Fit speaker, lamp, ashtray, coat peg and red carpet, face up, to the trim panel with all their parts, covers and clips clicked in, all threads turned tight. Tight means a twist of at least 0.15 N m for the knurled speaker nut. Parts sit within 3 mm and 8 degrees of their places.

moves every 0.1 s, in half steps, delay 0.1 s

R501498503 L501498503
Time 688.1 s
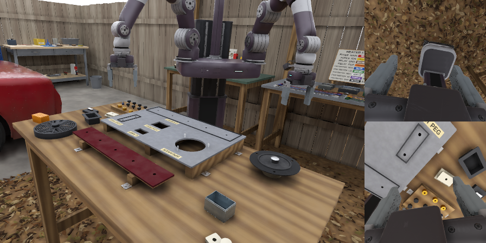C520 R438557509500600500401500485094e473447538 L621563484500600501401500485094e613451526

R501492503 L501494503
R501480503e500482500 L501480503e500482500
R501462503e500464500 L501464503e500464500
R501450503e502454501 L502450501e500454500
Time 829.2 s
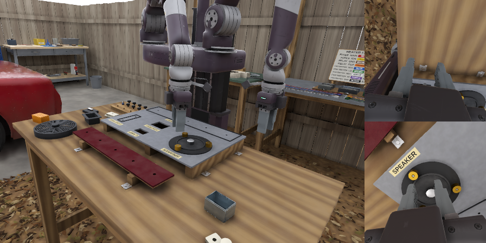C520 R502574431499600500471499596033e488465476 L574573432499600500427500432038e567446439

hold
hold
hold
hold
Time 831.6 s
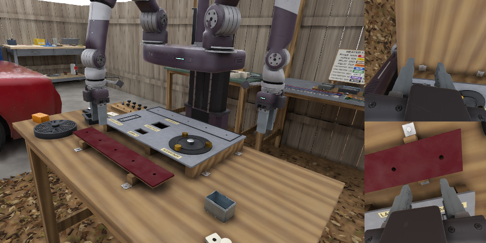C520 R420583462501600500429501571052e433462487 L572573432500600500427500432038e567446439

R395510542501482503500
R394510544499482502500
R394510544499482502500
R394510544501482503500
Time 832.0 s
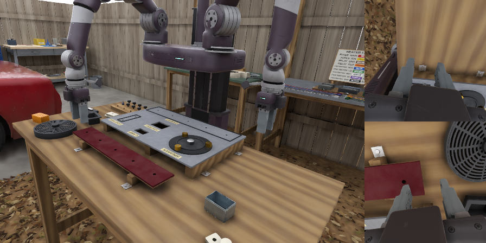C520 R398585471501600500421501561052e419466495 L572573432500600500427500432038e567446439

R395510542501482503500
R399512542500482500500
R407516539500484500500
R431520528501488503500
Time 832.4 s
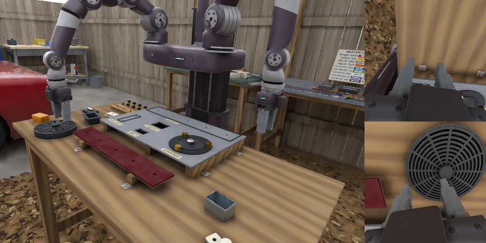C520 R377588479501600500413501550052e408473503 L572573432500600500427500432038e567446439

R456520519
R479512509
R495502502499498502500
hold
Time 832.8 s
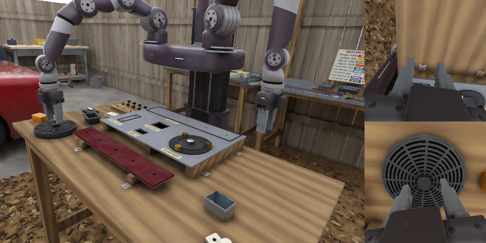C520 R371591481500600500412500547052e405478505 L572573432500600500427500432038e567446439

R502498501
R501502503
R502508501500502500500
R503516499
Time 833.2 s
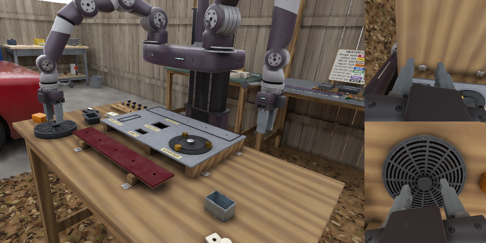C520 R372592481500600500412500547052e405478504 L572573432500600500427500432038e567446439

R503522499
R500522500
R499514502
R499504502
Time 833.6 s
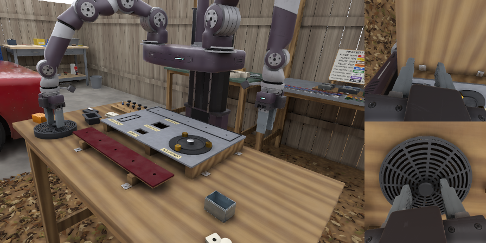C520 R372597481500600500412500548052e405483504 L572573432500600500427500432038e567446439

hold
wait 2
R501498503500500500460
R501498503500500500460
R501498503500500500460
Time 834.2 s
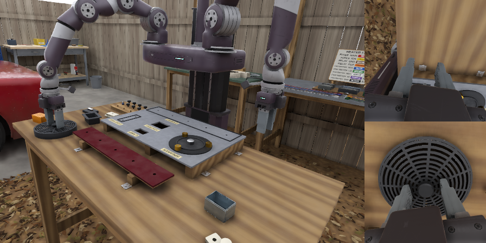C520 R372597481500600500412500548028e405483504 L572573432500600500427500432038e567446439

hold
hold
R500484500
R500460500
R514436497500496500500
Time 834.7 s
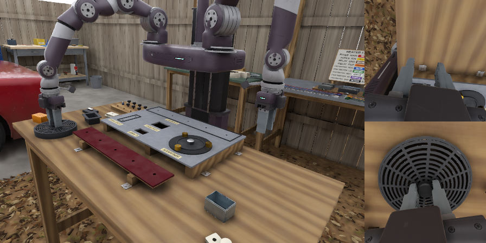C520 R372595481500600500412500548027e405479504 L572573432500600500427500432038e567446439

R538422491500488500500
R565428483500480500500
R588452474501472498500
R601474469501468498500
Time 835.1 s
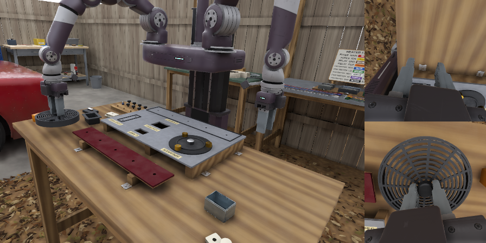C520 R381580478499600500408499538027e413464501 L572573432500600500427500432038e567446439

R606486465501466498500
R608494467499466497500
R608496467499466497500
R608494467501466498500
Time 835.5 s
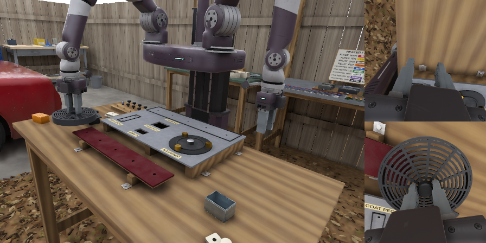C520 R403578470499600500401499515027e425458494 L572573432500600500427500432038e567446439

R607492469501466498500
R608494467499466497500
R607494469499466497500
R605494468499466497500
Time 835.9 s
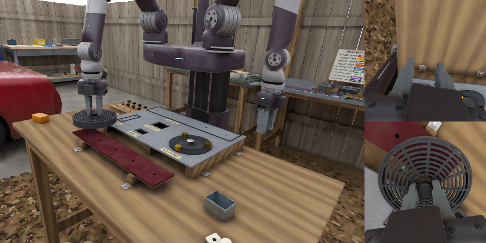C520 R425577463499600500400499490027e440455487 L573573432500600500427500432038e567446439

R608494467501464498500
R609494468501464498500
R609494468499466497500
R608494467499466497500
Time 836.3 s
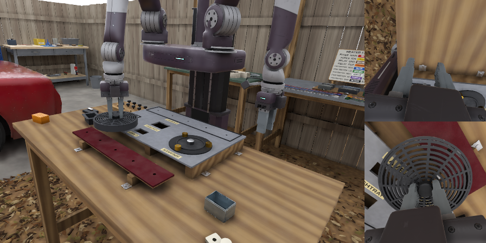C520 R448576456499600500406499465027e456454483 L572573432500600500427500432038e567446439

R605494468499466497500
R606494467498466499500
R608494467500466500500
R608494467501466498500
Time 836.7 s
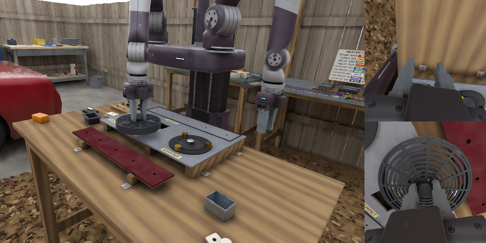C520 R470575449499600500418499443027e471455480 L573573432500600500427500432038e567446439

R606492467499464497500
R605494468499466497500
R606494467501466498500
R606498467501466498500
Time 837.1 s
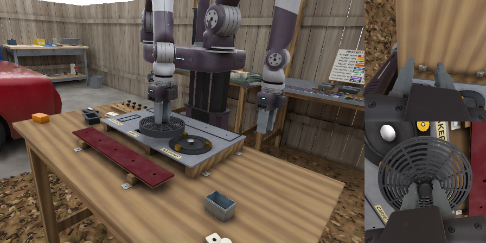C520 R492573442499600500434500425027e485458479 L573573432500600500427500432038e567446439

R602504470499466497500
R578516477498474499500
R546530486498486499500
R519528495499494497500
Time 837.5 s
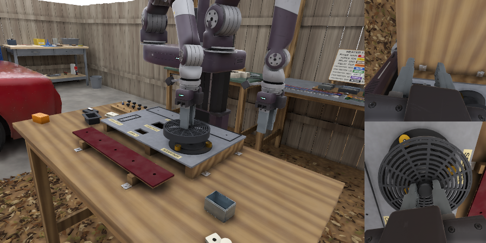C520 R511575436499600500451500413027e495466478 L573573432500600500427500432038e567446439

hold
hold
hold
R501500503
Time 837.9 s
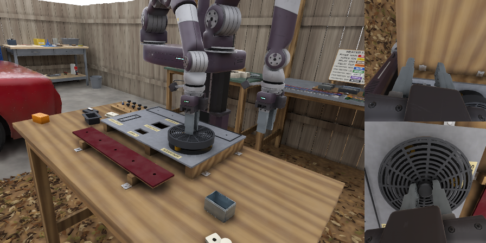C520 R512578436500600500453500412027e495468478 L573573432500600500427500432038e567446439

R501506503
R499514502
R497518503
R497516503
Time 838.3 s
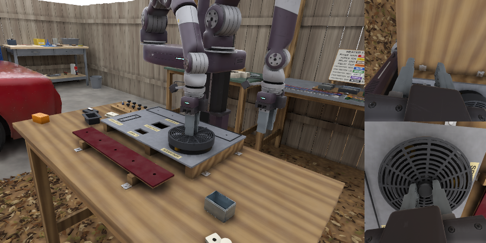C520 R512581436500600500453500412027e495470477 L573573432500600500427500432038e567446439

R499514502
R499512502
R499506502
hold
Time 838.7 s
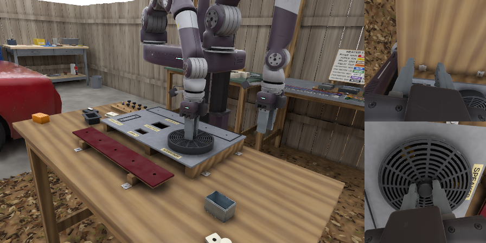C520 R512584436500600500452500412027e495472477 L573573432500600500427500432038e567446439

hold
R499506502
R499512502
R499518502
R499522502
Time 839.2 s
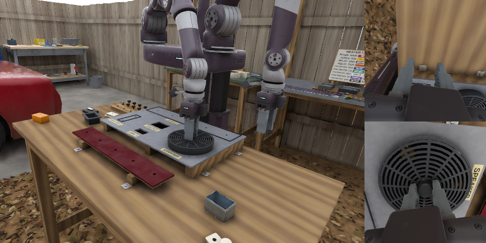C520 R512584436500600500452500412027e495473477 L573573432500600500427500432038e567446439

hold
R499522502
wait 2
R499514502
R499508502
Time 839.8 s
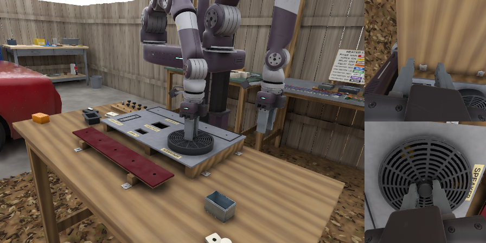C520 R512584436500600500452500412027e495473477 L573573432500600500427500432038e567446439

R499502502
R499496502
hold
hold
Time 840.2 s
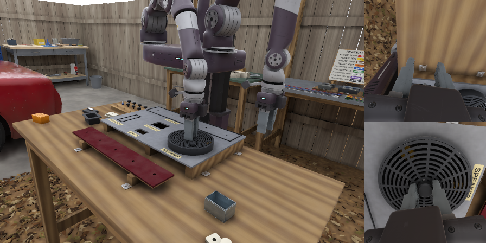C520 R512584436500600500452500412027e495472477 L573573432500600500427500432038e567446439

R499496502500500500532
hold
hold
hold
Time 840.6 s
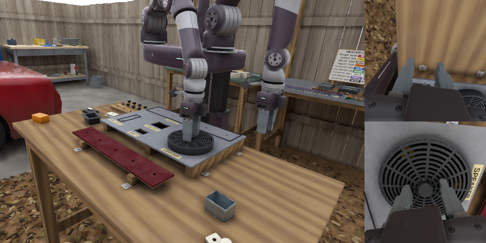C520 R512584436500600500452500412059e495472477 L573573432500600500427500432038e567446439

R499496504
R493480508
R484466518
R460472540500502500500
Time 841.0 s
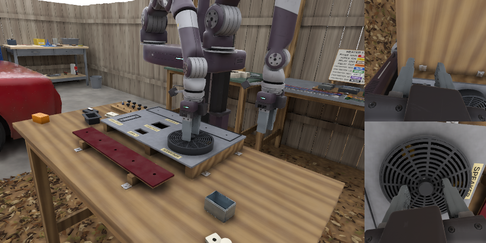C520 R511581437500600500452500412059e494468478 L573573432500600500427500432038e567446439

R437488566
R424500578500502500500
R422506579500504500500
R420508578
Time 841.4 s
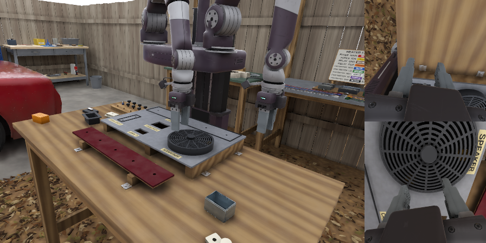C520 R498579450500600499451499413059e487459481 L573573432500600500427500432038e567446439

R422508579502502501500
R421508580502502501500
R422508579502504501500
R419508580
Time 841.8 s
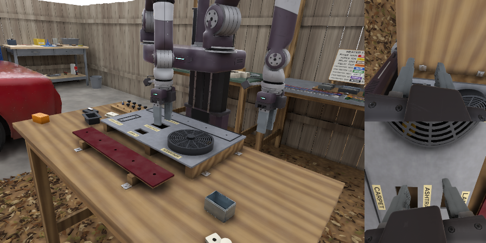C520 R482581466501600499449500414059e476455484 L573573432500600500427500432038e567446439

R422508579502502501500
R421508580500504500500
R421508580500504500500
R422508579
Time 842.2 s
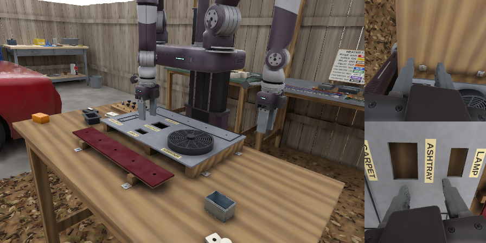C520 R465582482501600500447500415059e462455487 L573573432500600500427500432038e567446439

R422508577501502503500
R422508579501504503500
R422508579
R422508579500504500500
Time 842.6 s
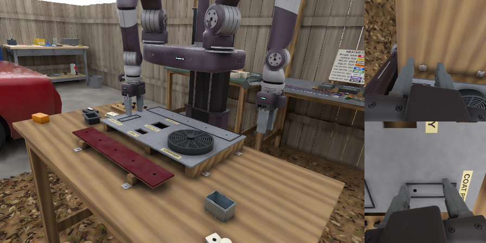C520 R448584498500600500445500416059e442457494 L573573432500600500427500432038e567446439

R420508578
R420508578501504503500
R420510576
R423514575501504503500
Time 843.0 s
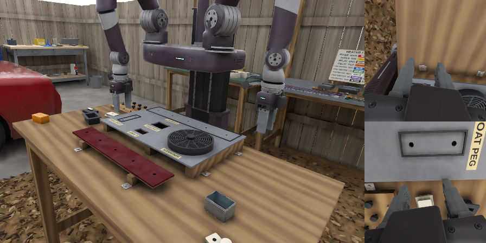C520 R432586514501600499443500418059e421459511 L572573432500600500427500432038e567446439

R430520569
R452530545
R476536523
R491526507
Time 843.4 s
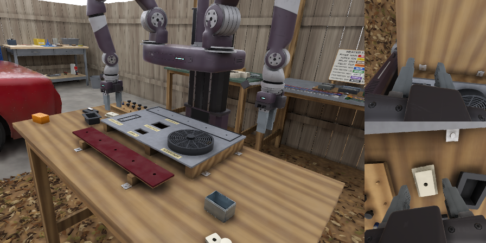C520 R420591526501600499442500419059e411465523 L572573432500600500427500432038e567446439

hold
hold
hold
R499508502
